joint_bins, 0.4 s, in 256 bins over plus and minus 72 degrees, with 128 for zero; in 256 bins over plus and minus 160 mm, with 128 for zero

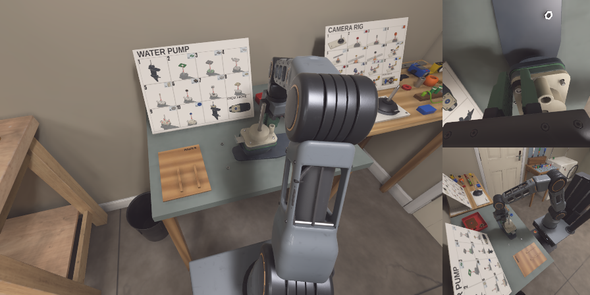R joints 19 24 92 1 66 -111, 507 -154 98, -2 2 -100, -100 -3 2, 15. Torso joints 424. Base. Head -14 49. Camera 16 147 590, 64 -16 -75, -25 -97 0

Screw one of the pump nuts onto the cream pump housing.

127 131 124 128 130 65 41 128 128 128 128 128 128
